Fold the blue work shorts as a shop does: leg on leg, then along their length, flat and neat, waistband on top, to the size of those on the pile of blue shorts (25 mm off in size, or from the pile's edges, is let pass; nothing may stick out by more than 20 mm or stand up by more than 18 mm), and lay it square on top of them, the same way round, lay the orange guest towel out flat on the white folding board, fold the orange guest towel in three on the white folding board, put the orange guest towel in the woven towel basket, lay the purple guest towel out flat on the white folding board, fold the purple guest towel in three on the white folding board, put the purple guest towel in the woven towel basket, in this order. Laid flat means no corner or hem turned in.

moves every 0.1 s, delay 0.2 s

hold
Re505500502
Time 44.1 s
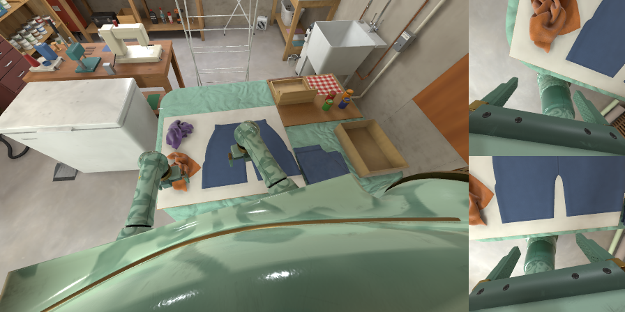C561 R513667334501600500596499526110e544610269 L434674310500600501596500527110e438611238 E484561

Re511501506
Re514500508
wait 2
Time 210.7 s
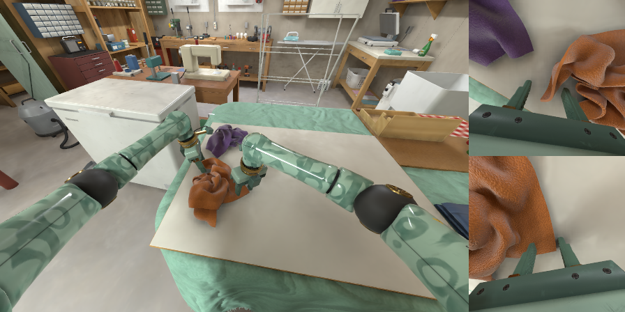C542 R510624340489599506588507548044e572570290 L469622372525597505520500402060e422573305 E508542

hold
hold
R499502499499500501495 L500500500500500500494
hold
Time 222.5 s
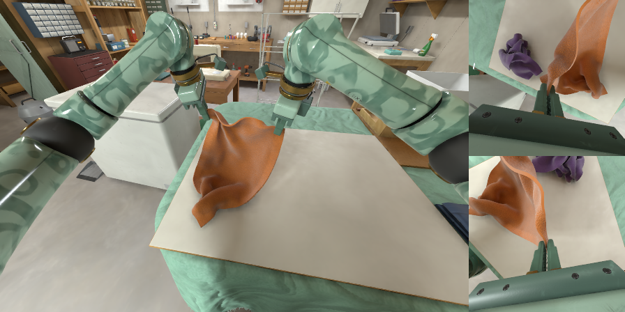C542 R534562348498596527542476588004e588536291 L481560366521594526500527404003e421544311 E508542

R514461504513493497500 L507462496513503500500
R513462504513494497500 L507463496512502500500e504488500
R512462503513494497500e508494495 L507462497513502500500
R510463503513494497500e505495497 L506463498513502500500
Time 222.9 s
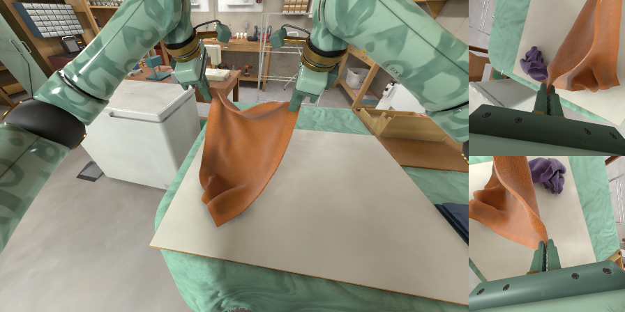C542 R540545350498589545530458586004e593531289 L484543364522588543495545411003e420536311 E508542

R509464503512495497500e504494497 L506465498512502500500
R508465503511495497500e502495498 L505467499511502499500
R507466503511495497500 L505468500511502499500
R505470504511497498500 L505471501511502499500
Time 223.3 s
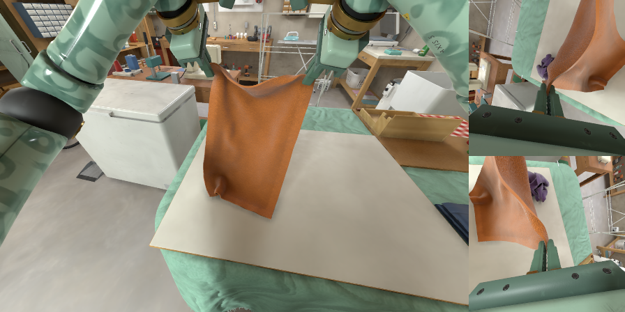C542 R545529352497580560520442578004e595528287 L487527363524578558493560421003e423531311 E508542

R505471504511498498500 L504471502510501499500
R504472504510499498500 L503474503509501499500
R504474503509499498500 L503475502509501499500
R503477503509499499500 L503477502509501499500
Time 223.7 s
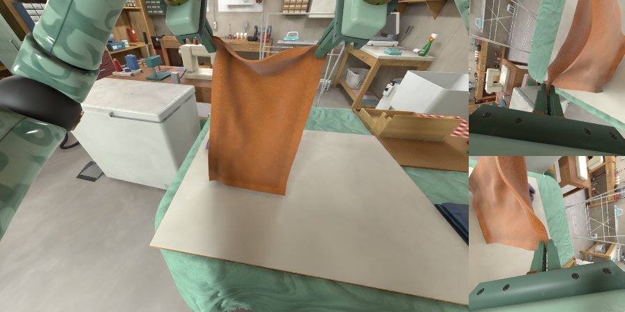C542 R548515354496569572514429569004e596525286 L489514364526568568492572431003e425527311 E508542

R503479504508499499500 L503479503508501499500
R503480504507499499500 L503481503507500499500
R502481503507499499500 L502483502506500499500
R501483502506499499500 L501484502506501499500
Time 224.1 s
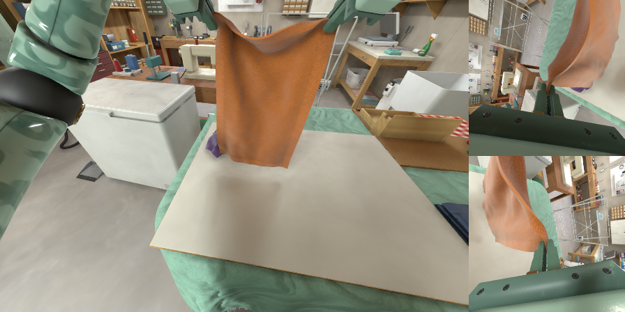C542 R550504356496560580511421560004e595523286 L490504365528559576492580441003e427525311 E508542

R501485502505499499500 L501485502505501499500
R501486502505499499500 L501487502505500499500
R501487502506499499500 L501488502505500499500
R501488502505500499500 L501488501505500500500
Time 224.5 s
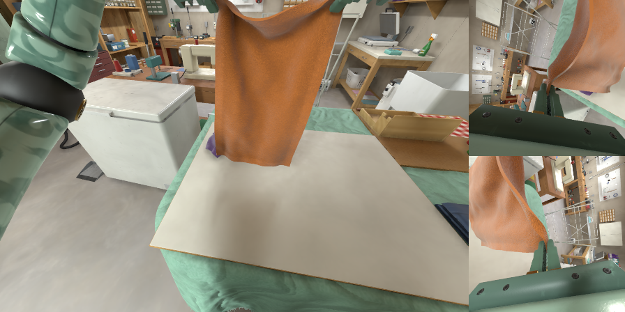C542 R551497358496553585509416553004e594522286 L491497367530552580493585448003e429523311 E508542

R500489501504500500500 L501489501504500500500
R500493500503500500500 L501493500
R501497500
hold
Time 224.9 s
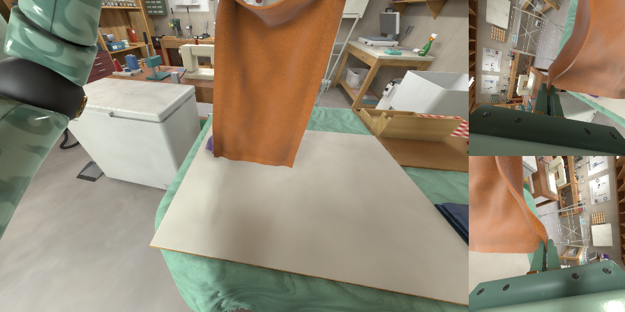C542 R551492359496548588508413548004e593521287 L492492368530547583493588453003e430522311 E508542

hold
hold
hold
hold
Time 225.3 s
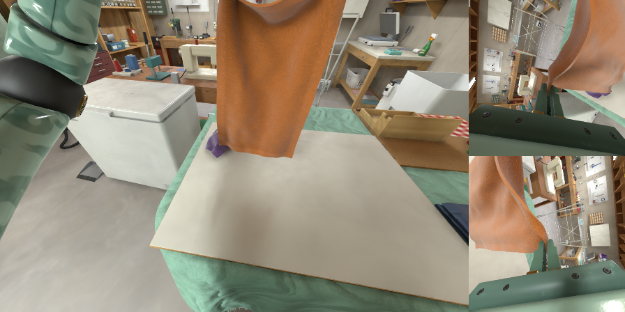C542 R551491359496546589507412546004e593521287 L492491368530546584493588454003e430522311 E508542

L499499499
hold
hold
hold
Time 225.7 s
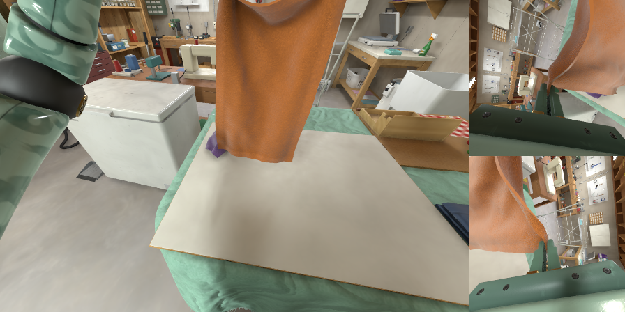C542 R551491359496546589507412546004e593521287 L492491368530546583493588454003e430522311 E508542

hold
hold
hold
hold
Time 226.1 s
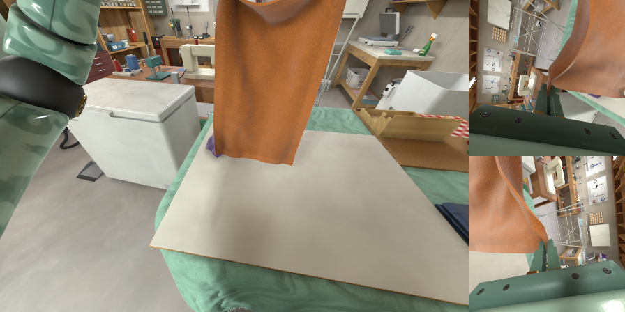C542 R551491359496546589508412546004e593521287 L492491368530546583493588454003e430522311 E508542

hold
hold
hold
hold
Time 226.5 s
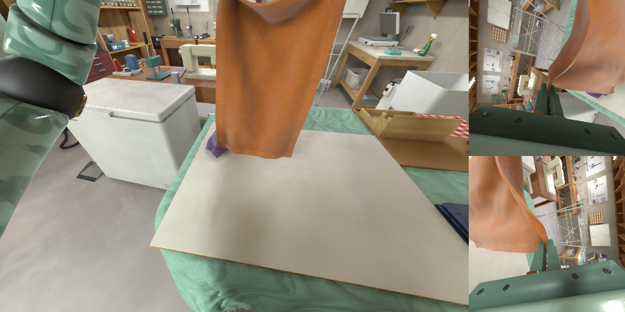C542 R551491359496546589508412546004e593521287 L492491368530546583493588454003e430522311 E508542

hold
hold
hold
hold
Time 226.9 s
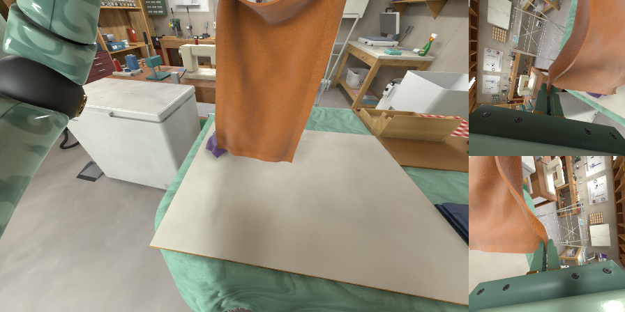C542 R551491359496546589508412546004e593521287 L492491368530546583493588454003e430522311 E508542

hold
hold
hold
hold
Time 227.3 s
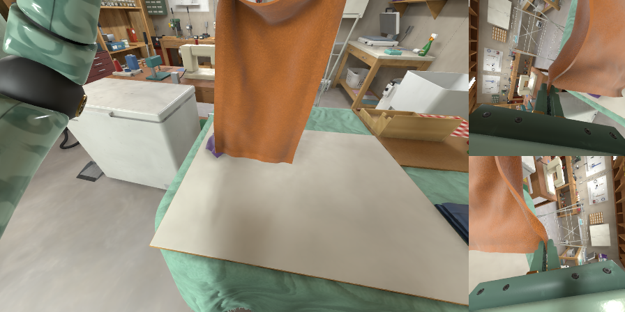C542 R551491359496546589508412546004e593521287 L492491368530546583493588454003e430522311 E508542

hold
hold
hold
hold
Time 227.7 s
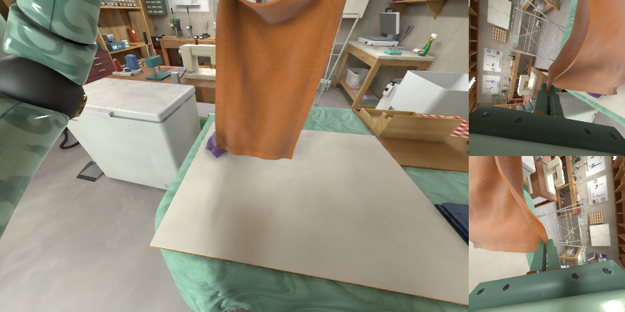C542 R551491359496546589508412546004e593521287 L492491368530546583493588454003e430522311 E508542

hold
hold
hold
hold
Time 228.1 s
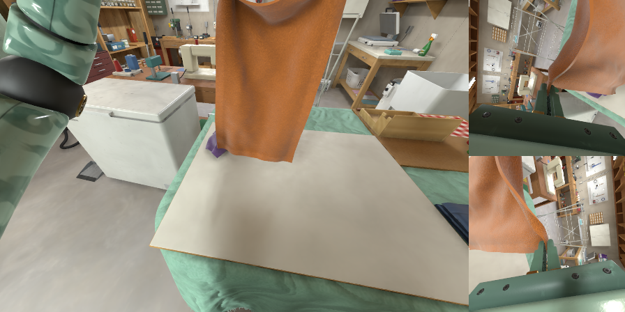C542 R551491359496546589508412546004e593521287 L492491368530546583493588454003e430522311 E508542

hold
hold
hold
hold
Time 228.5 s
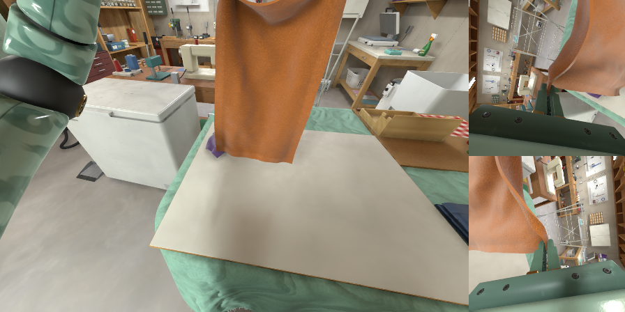C542 R551491359496546589508412546004e593521287 L492491368530546583493588454003e430522311 E508542

hold
hold
hold
hold
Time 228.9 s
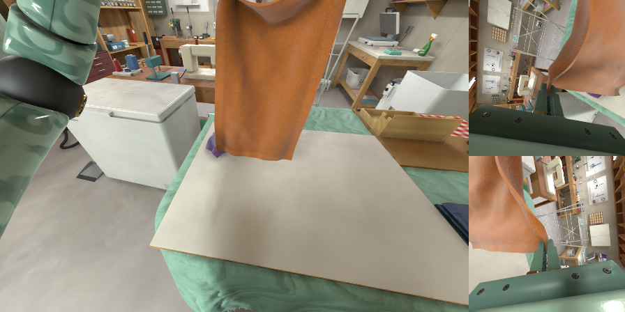C542 R551491359496546589508412546004e593521287 L492491368530546583493588454003e430522311 E508542

hold
hold
hold
hold
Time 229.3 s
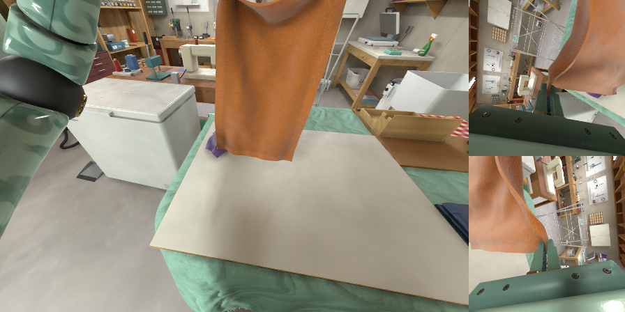C542 R551491359496546589508412546004e593521287 L492491368530546583493588454003e430522311 E508542

hold
hold
hold
hold
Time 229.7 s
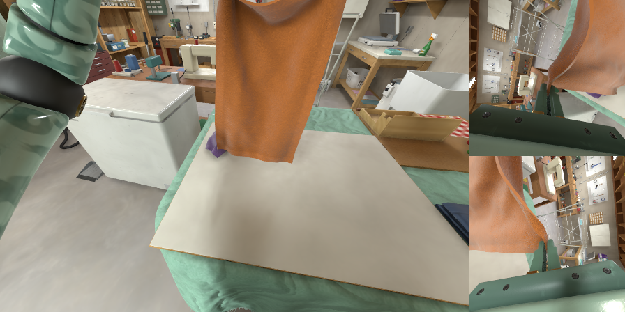C542 R551491359496546589508412546004e593521287 L492491368530546583493588454003e430522311 E508542

hold
hold
hold
B500493500
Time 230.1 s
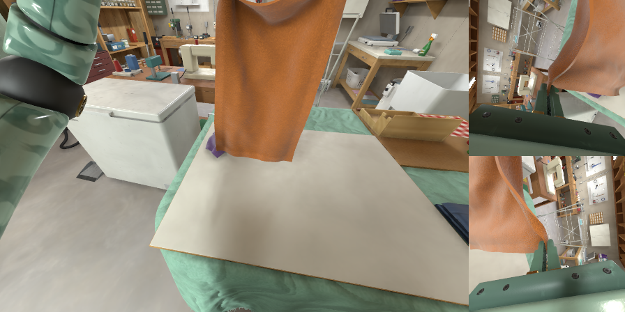C542 R551491359496546589508412546004e593521287 L492491368530546583493588454003e430522311 E508542

B500482500
L504498498 B500470499
B500460499
B499452499
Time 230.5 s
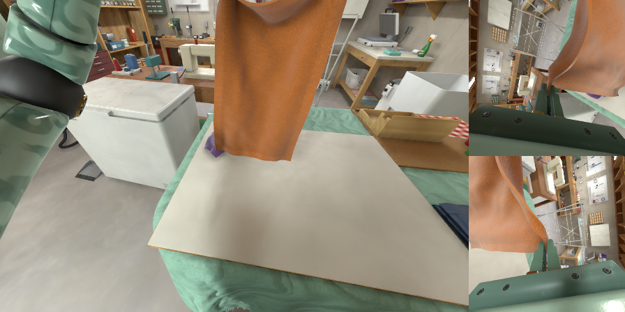C542 R551491359496546589507412546004e594521286 L492491368530546583494588454003e431522311 E508542

B499448499
B500447499
B500449499
B500455500
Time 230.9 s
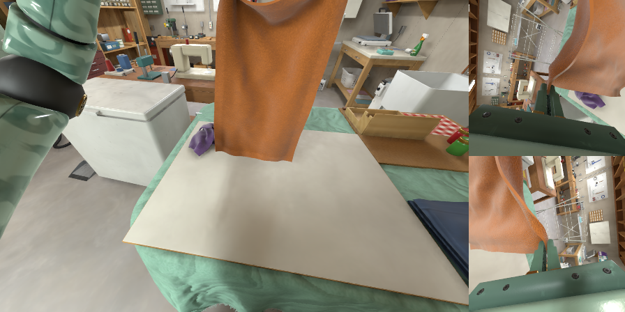C542 R551491359496546589507412546004e593521287 L492491368530546583493588454003e430521311 E508542

B500465500
B500475499
B499487499
hold
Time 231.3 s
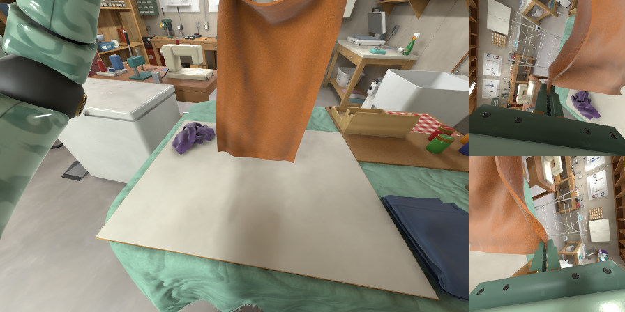C542 R551491359496546589508412546004e592521287 L492491368530546584493588454003e430521311 E508542

hold
hold
hold
hold
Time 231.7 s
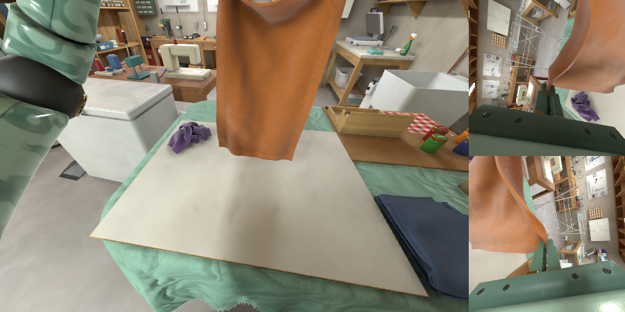C542 R551491359496546589508412546004e593521287 L492491368530546584493588454003e430521311 E508542

hold
hold
hold
hold
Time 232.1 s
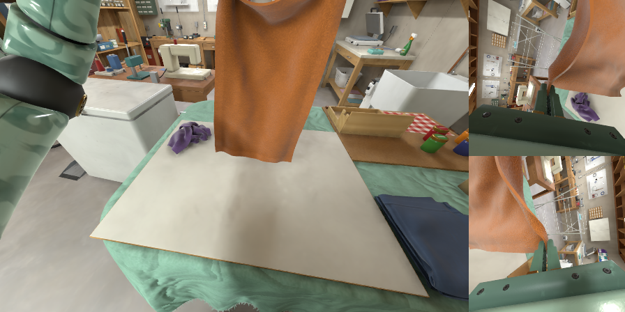C542 R551491359496546589508412546004e593521287 L492491368530546583493588454003e430521311 E508542

hold
hold
hold
hold
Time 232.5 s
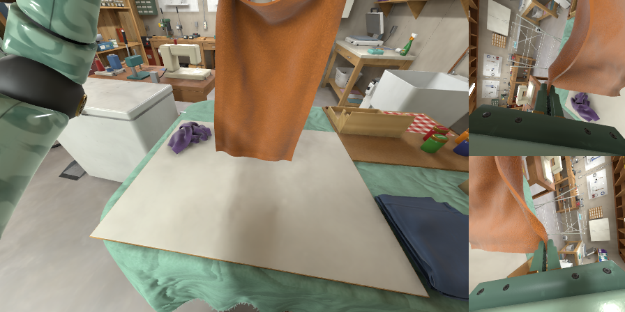C542 R551491359496546589508412546004e593521287 L492491368530546583493588454003e430521311 E508542

hold
hold
hold
hold
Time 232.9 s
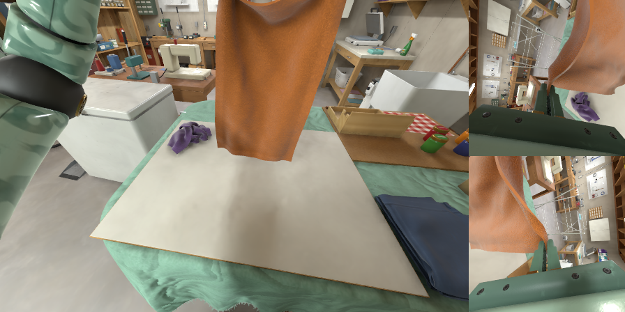C542 R551491359496546589508412546004e593521287 L492491368530546583493588454003e430521311 E508542

hold
hold
hold
hold
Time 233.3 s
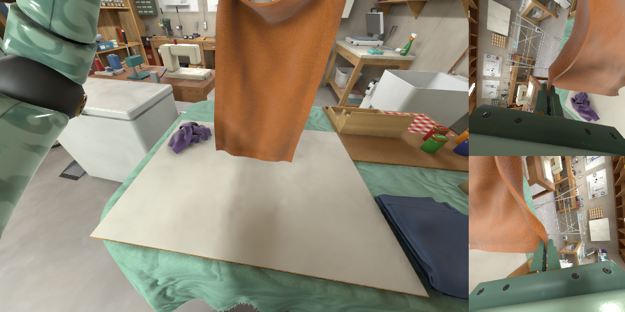C542 R551491359496546589507412546004e593521287 L492491368530546583493588454003e430521311 E508542

hold
hold
hold
hold
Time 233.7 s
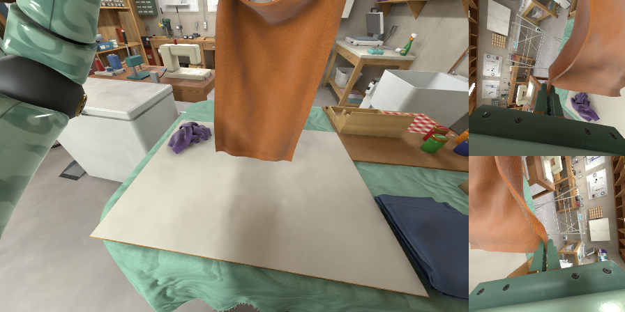C542 R551491359496546589507412546004e593521287 L492491368530546583493588454003e430521311 E508542

hold
hold
hold
hold
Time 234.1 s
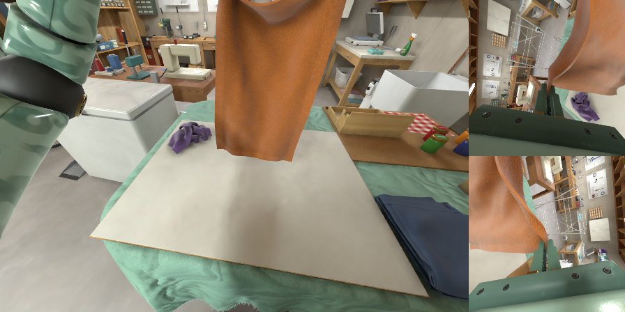C542 R551491359496546589507412546004e593521287 L492491368530546583493588454003e430521311 E508542

hold
R501501507501500500500 L501501507501500500500
R503502516 L501502516
R504503519502500499500 L502504519502499500500
R503503518503501499500 L502504518
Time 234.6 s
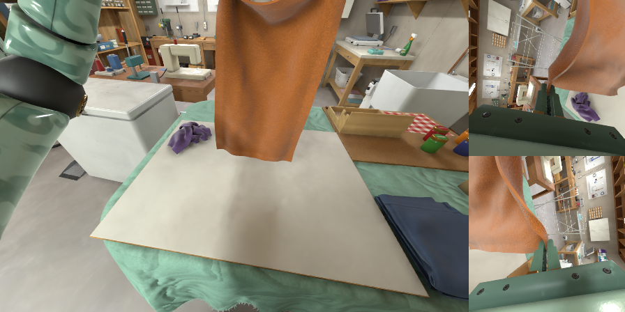C542 R551492360496546589508412546004e593522287 L492491369530546584493589454003e431522311 E508542

R503502516 L502503516502500500500
R503503516502500499500 L501503516503500500500
R502504516502500499500 L501504516
R502504516502500500500 L501505515502499499500
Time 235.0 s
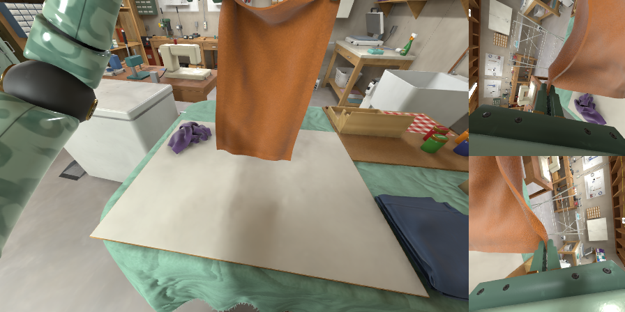C542 R553493369497544590507411544004e590523288 L493493378529545585493589455003e433524312 E508542

R503504515503501500500 L501504514
R503504514 L502504514502500500500
R502504514502500499500 L502505514502499500500
R502505514502500499500 L501506514502499500500
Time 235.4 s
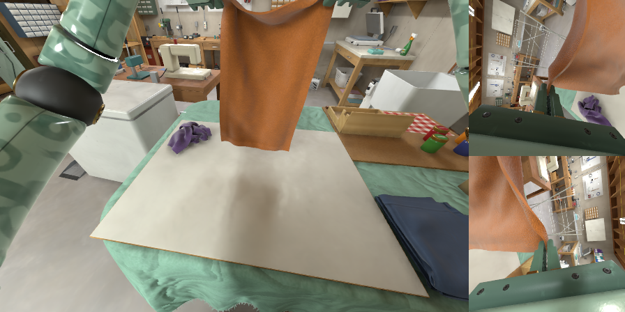C542 R554495375497543590507410543004e588525290 L493495384529542586494590457003e435525312 E508542

R502505513502500500500 L501506513502500500500
R502505512502500500500 L501506512502500500500
R502505512502501499500 L501505512502499500500
R502506512502501499500 L501505512502499500500
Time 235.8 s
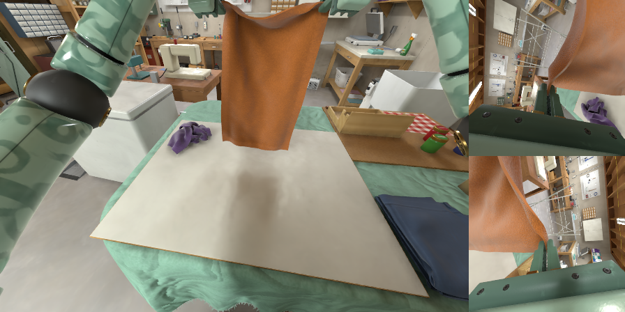C542 R555498383498540592506409540004e587526290 L494498392528540587494591460003e437527313 E508542

R502506511502500500500 L501506511502499500500
R502506510502500500500 L501506510502500500500
R502506510 L501506510502500500500
R501506510 L501507510
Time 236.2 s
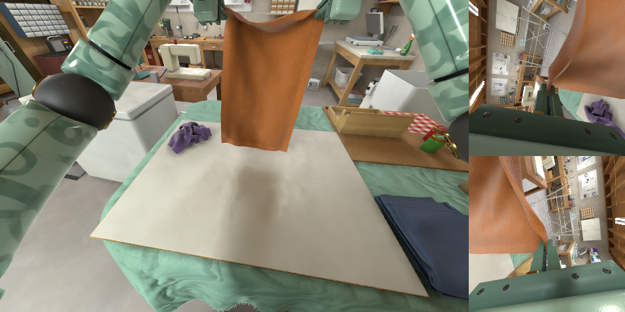C542 R556501388499538592506408538004e585528291 L495501397527538588494592462003e439528313 E508542

R501507511501500500500 L502508511
R502508511 L502507511
R502508510 L501507510
R501508509 L501508509
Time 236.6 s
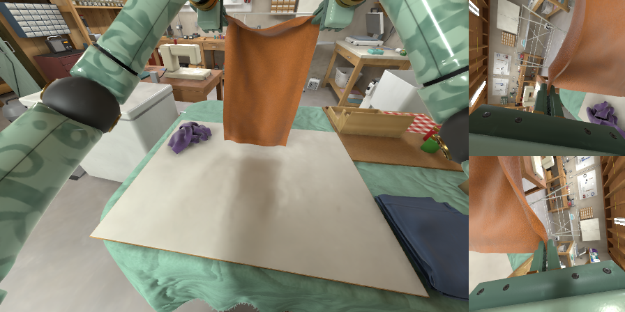C542 R557504394499537593505407537004e583529292 L495505402527537589494593463003e440529313 E508542

R500508508 L501509508
R501509507 L501509506
R501510504 L501510504
R500510502 L501510502
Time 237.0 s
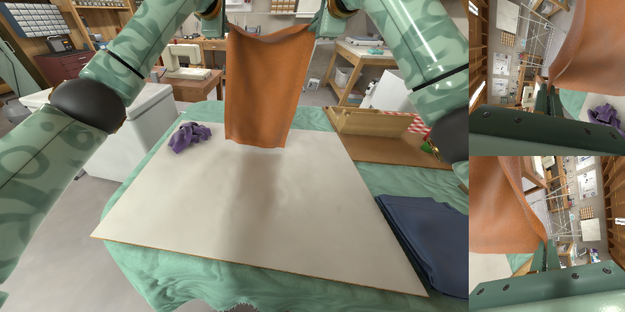C542 R558509398499537593505407537004e582530293 L496509407527537589494593463003e442530313 E508542

L500506501
hold
hold
R501499499 L500498498
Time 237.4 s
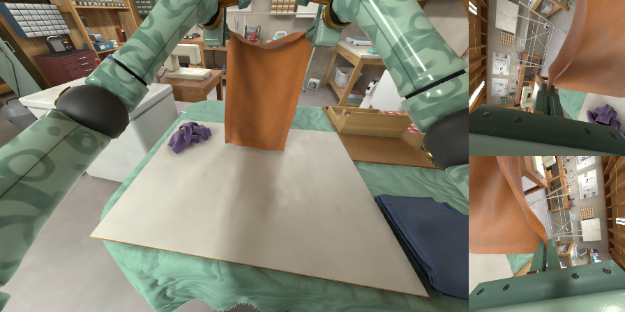C542 R558513400499537593505407537004e582532293 L496513409527537589494593463003e442532313 E508542

hold
R500501499500500500500 L500501499499500500500
R499506496498500500500 L499506497498500500500
R499512494496500500500 L499511494497500500500
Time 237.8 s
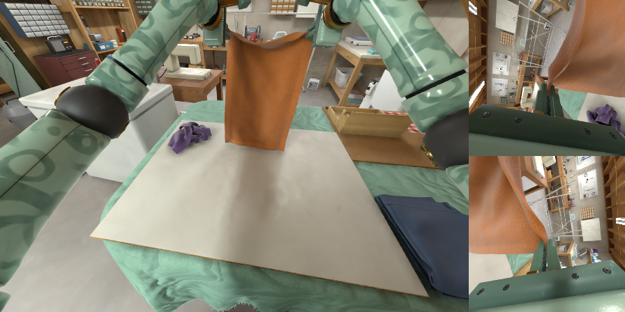C542 R558513400499537593505407537004e582532293 L496513409527537589494593463003e442532313 E508542

R499515492496500501500 L499515492496500500500
R498516489496500501500 L498516489495500501500
R498516487496500500500 L498516486495500501500
R498517485495500500500 L498517485496500501500
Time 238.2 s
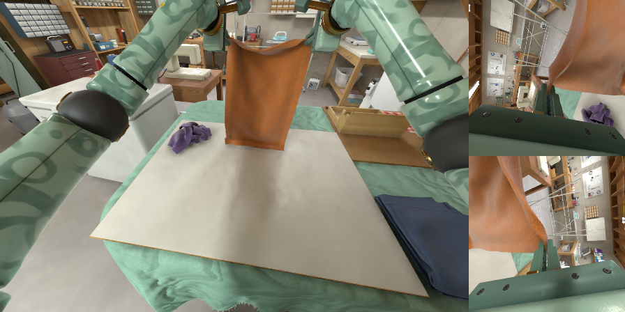C542 R558517398499541591506409541004e583535293 L496517407527541587494591459003e441535314 E508542

R498517484495500501500 L497517484496500501500
R498518483495500501500 L497518484495500500500
R497518483495500501500 L498518483495500500500
R498518484495500501500 L498518483495500501500
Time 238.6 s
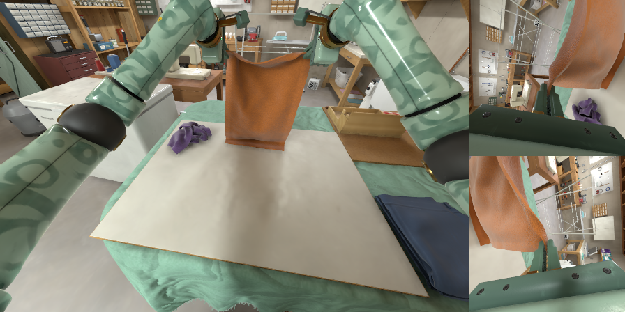C542 R557526392499547588507412547004e587540292 L495526401526547584493588453003e437541314 E508542

R498518484495500500500 L498518484495500501500
R497518483495500500500 L498518484495500501500
R498520482495500501500 L497519482495500501500
R498519481495499501500 L497519481495500501500
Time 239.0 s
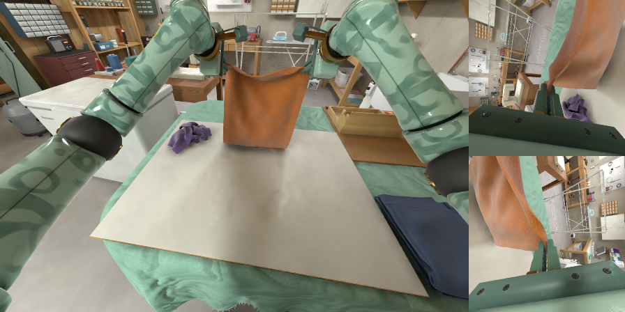C542 R556534385498553585508416553004e591546290 L494534394525553581493584447003e432546313 E508542

R497519481495500501500 L498519481495500501500
R497520480495500501500 L498520480495500501500
R497520480495500500500 L497520479495500500500
R497520479495500500500 L497520479495501500500
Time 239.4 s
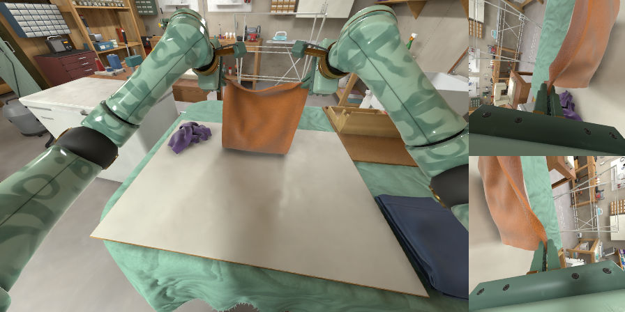C542 R554543377497559581509420559004e595551287 L493543386525559577491580441003e428551312 E508542

R497520479495500501500 L496520479495500501500
R497521479495500501500 L497520479495500501500
R497521478495500501500 L497521478495500501500
R497520478495500501500 L497521478495500501500
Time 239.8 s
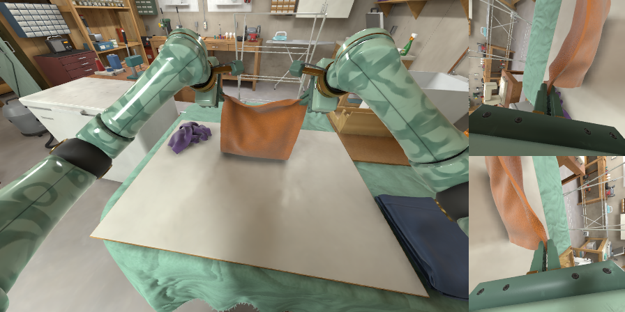C542 R553551369497563577509423563004e599556284 L492551378525563573491577437003e424557310 E508542

R497520478495500500500 L497521478495500501500
R497520478495500500500 L497520478495500501500
R497521478494500501500 L497520478495500501500
R497521479495500501500 L497520479495500500500
